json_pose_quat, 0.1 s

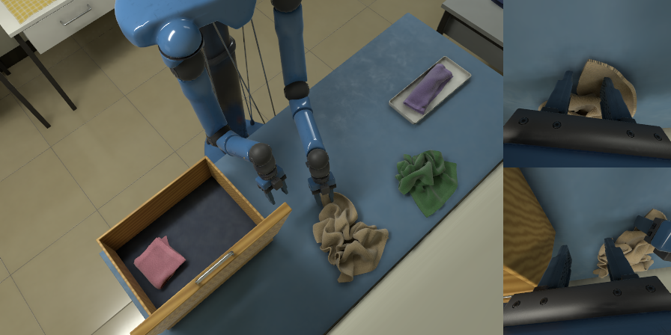R 506 -210 975, 37 0 -93, 1 100 0, 51. L 600 -51 838, 37 -10 -93, 41 91 6, 43. Base. Camera 952 -582 2425, -37 23 -90, 64 76 -7
{"right": {"position": [0.506, -0.210, 0.975], "rotation": [0.188, 0.004, 0.982, -0.001], "gripper": 0.051}, "left": {"position": [0.600, -0.051, 0.838], "rotation": [0.193, 0.212, 0.958, -0.010], "gripper": 0.043}, "base": [0.000, 0.000, 0.000]}

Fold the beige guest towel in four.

{"right": {"position": [0.507, -0.211, 0.975]}, "left": {"position": [0.599, -0.051, 0.836], "gripper": 0.038}}
